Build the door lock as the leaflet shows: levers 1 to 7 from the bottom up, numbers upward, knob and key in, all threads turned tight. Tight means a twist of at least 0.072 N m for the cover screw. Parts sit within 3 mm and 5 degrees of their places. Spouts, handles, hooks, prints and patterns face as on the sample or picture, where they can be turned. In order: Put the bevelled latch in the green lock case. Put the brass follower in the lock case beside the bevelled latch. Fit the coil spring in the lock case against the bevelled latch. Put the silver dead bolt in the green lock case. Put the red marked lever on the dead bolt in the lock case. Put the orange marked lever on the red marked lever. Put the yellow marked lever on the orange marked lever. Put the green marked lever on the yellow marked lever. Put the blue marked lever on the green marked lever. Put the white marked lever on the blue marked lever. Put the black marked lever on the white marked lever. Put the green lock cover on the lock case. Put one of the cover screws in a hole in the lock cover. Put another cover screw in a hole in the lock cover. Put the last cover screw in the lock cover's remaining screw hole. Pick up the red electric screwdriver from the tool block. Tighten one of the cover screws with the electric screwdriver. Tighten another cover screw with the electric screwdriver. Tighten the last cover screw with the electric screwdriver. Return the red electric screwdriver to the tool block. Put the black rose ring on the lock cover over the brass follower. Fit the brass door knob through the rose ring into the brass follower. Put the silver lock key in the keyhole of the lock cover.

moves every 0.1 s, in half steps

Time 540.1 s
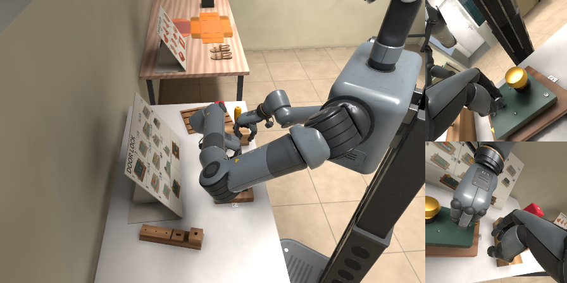C544 R537717481500600500408500538024t517526624i525567625m506567625r487540567e645687492 L521727458502600503400502499002t517464624i524446626m506447623r486457556e509658376

Lt500502500i500497500m500497500
Lt500506500i501493500m500494501r500501502
Lt500510500i501486500m500488501r500501505
Li501489499m500489501r500501505
Lt500505500m500492501r500501505
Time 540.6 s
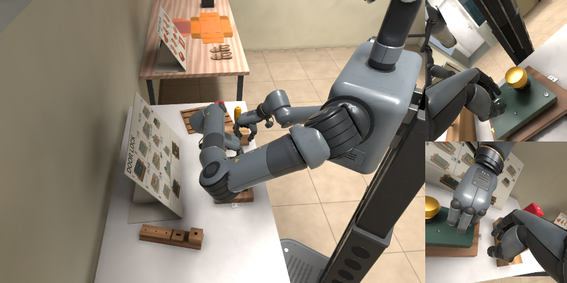C544 R537717481500600500408500538024t517526624i525567625m506567625r487540567e645687492 L521727458502600503400502499024t517474623i525433625m506435624r487458561e509658376

Lm500496501r500501505
Lr500501504
Lr500501503
hold
Lr500500501
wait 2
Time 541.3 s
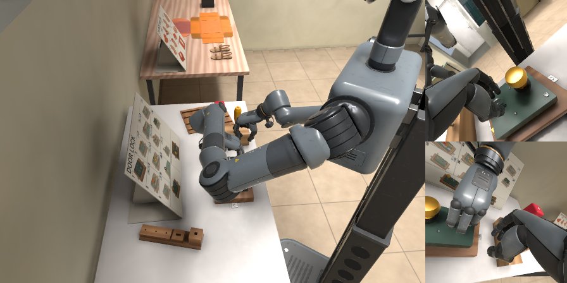C544 R537717481500600500408500538024t517526624i525567625m506567625r487540567e645687492 L521727458502600503400502499026t517475624i525432625m506432624r487460566e509658376

L501500504494494502500
L500500508488486503500
L500500508488486503500
L499500504492490502500
hold
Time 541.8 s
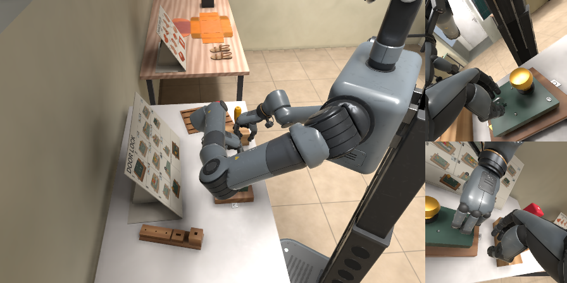C544 R537717481500600500408500538024t517526624i525567625m506567625r487540567e645687492 L521727459499600495401499490026t517475624i525432625m506432624r487460566e509658378

L500500500
hold
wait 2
Lt500495500i500505500m500504500
hold
Lt500495500i500505500m500505500
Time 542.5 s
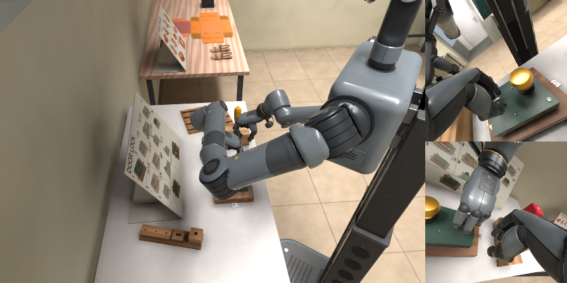C544 R537717481500600500408500538024t517526624i525567625m506567625r487540567e645687492 L521727459500600495401499490020t517472624i525435625m506435624r487460566e509658378

Lt500495500i500505500m500505500
Lt500496500i500505500m500505500
Lt500496500i500505500m500505500
Lt500495500i499505500m500505500
Lt500495500i499505500m500505500
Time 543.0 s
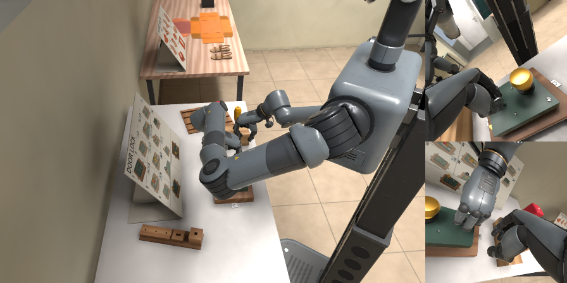C544 R537717481500600500408500538024t517526624i525567625m506567625r487540567e645687492 L521727459500600495401499490006t517465624i524442625m506442625r487460566e509658378

Lt500495500i499506500m500505500
Lt500495500m500505500
Lt500497499i500502499m500501499
Lt501493497i500503498m500501498r500500499
Lt501489496i500504498m500503498r500500497
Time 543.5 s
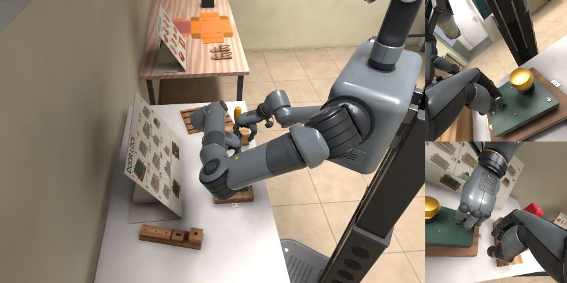C544 R537717481500600500408500538024t517526624i525567625m506567625r487540567e645687492 L521727459499600495401499490000t517462624i524446625m506445624r487459566e509658378

Li500505498m500504498
Lm500505498r500500497
L501500498502500501500t501493498m500504499r500500497
L501500496507502502500t501495499i500504499m500503499
L500500494507502502500t501496499i500503499m500502499r500500497
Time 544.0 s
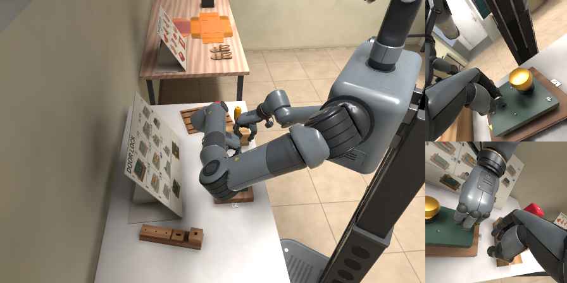C544 R537717481500600500408500538024t517526624i525567625m506567625r487540567e645687492 L521727459499600497400499490000t517461623i524446625m506446625r487459562e509658377

L501500496507502502500t501496499i500502499r500499498
L499500498t501497499m500501499
Lr500500501
L500500500
Lt500498499r500500502
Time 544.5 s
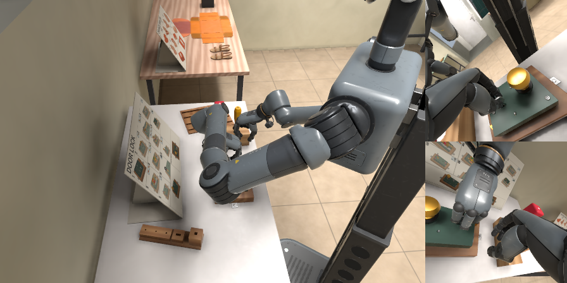C544 R537717481500600500408500538024t517526624i525567625m506567625r487540567e645687492 L521727458498600501400498491000t517462624i524446625m506446624r487459561e509658375

Li500502500r500500502
Lm500501500
Li500501500
Lt500499500
Lt500499500i500500499m500500499r500500499
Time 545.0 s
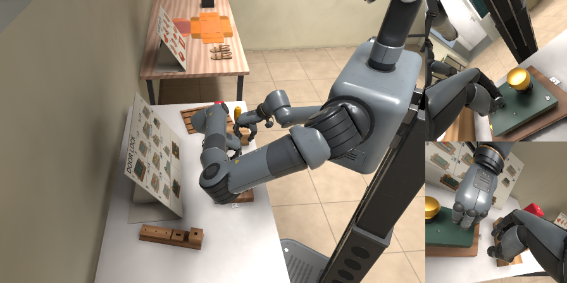C544 R537717481500600500408500538024t517526624i525567625m506567625r487540567e645687492 L521727458498600501400498491001t517463624i524446625m506446625r487459562e509658375

Lt500501500i500499500m500499500
Lt500502500i500498500m500498500
Lt500503500i500497500m500497500
Lt500503500i500497500m500497500
Lt500508500i501490500m500491500r500500502
Lt500509500i501489500m500489500r500501504
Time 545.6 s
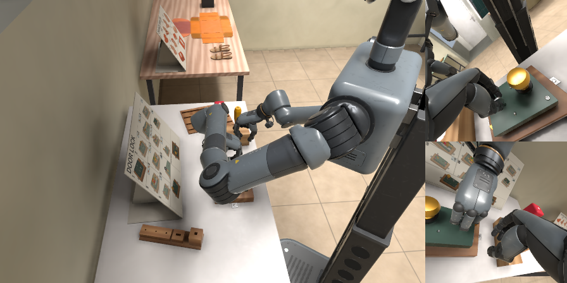C544 R537717481500600500408500538024t517526624i525567625m506567625r487540567e645687492 L521727458498600501400498491010t517467624i525441625m506441624r487459562e509658375

hold
Lr500500503
hold
Lr500500501
hold
hold
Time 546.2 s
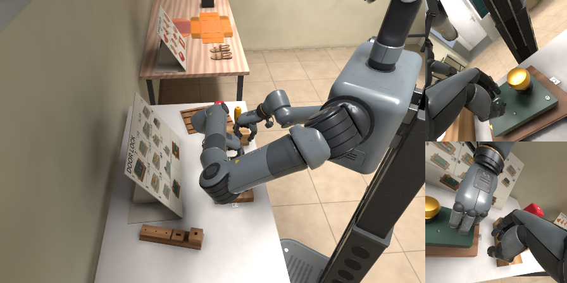C544 R537717481500600500408500538024t517526624i525567625m506567625r487540567e645687492 L521727458498600501400498491026t516475624i525432625m506432624r487460566e509658375

R488478508 L500476500t500505500i500495500m500495500
R475456516 L500452500t500511500i501489500m500489500
R465438523 L500434500t500511500i501489500m500489500
R458426527 L499426498
R454420528 L500428500e483468492
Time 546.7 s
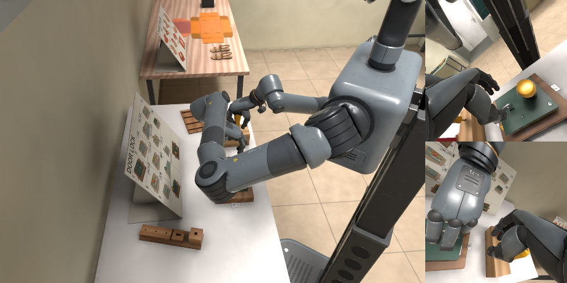C544 R528702487500600500408500539024t517526624i525567625m506567625r487540567e634687495 L521712458498600501400498491049t516486624i527420625m506420624r487460566e506654373

R452418529 L500438500
R458426527 L500452500
R467438522 L500468500
R475454516 L502482499
R484470511
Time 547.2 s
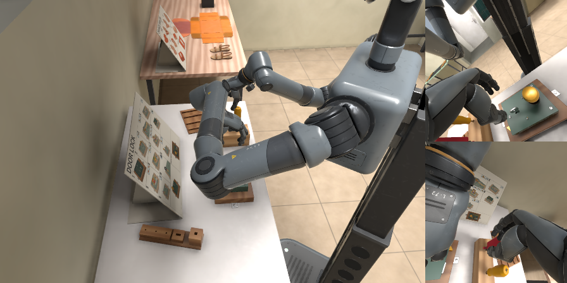C544 R519686492500600500408500539024t517526624i525567625m506567625r487540567e617684499 L521702458498600501400498491050t516486624i527420625m506420624r487460566e504649372

R492486507 L500500500
hold
R500500500
hold
hold
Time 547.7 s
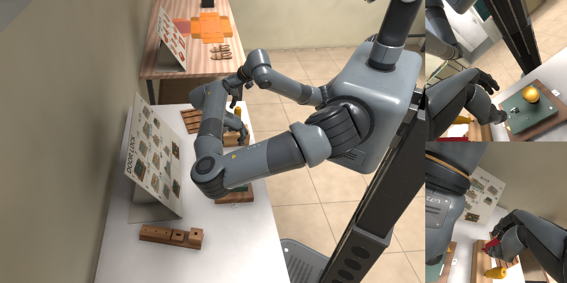C544 R518684493500600500408500539024t517526624i525567625m506567625r487540567e615683499 L521702458498600501400498491050t516486624i527420625m506420624r487460566e504649372

hold
hold
hold
hold
hold
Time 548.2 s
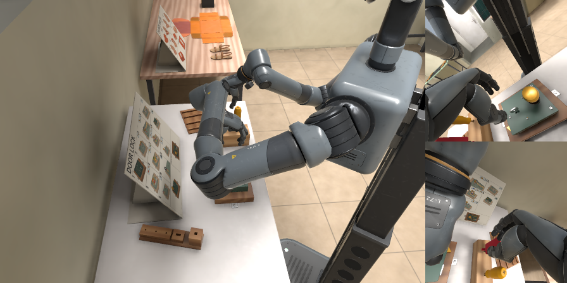C544 R518685493500600500408500539024t517526624i525567625m506567625r487540567e615683499 L521702458498600501400498491050t516486624i527420625m506420624r487460566e504649372

done
